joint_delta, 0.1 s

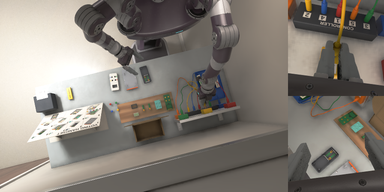R joints 58 8 56 128 -95 -49 147, 263 -195 288, 53 57 -63, 82 -52 23, 94. L joints -6 37 38 85 12 -14 -7, 563 148 205, 55 0 -84, 1 100 0, 12. Torso joints 931. Base. Camera 532 -238 1396, -8 3 -100, 25 97 1

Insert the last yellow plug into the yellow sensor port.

R495501500498503500502500 L501526477474523521476488 B500500500
